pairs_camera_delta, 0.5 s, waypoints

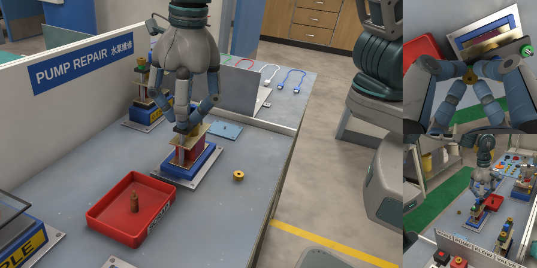R -33 -36 551, -7 84 54, 100 9 0, 19, tips 0 -19 158, 19 0 158, 0 20 157, -20 0 157. Camera 408, 7 -84 -54

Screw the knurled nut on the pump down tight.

position x=+0 y=+0 z=+0 rotation rx=-2.3 ry=+26.0 rz=+16.6 grip=-19 thumb thumb_x=+0 thumb_y=+12 thumb_z=-6 index index_x=-18 index_y=+0 index_z=-8 middle middle_x=+0 middle_y=-16 middle_z=-7 ring ring_x=+16 ring_y=+0 ring_z=-7
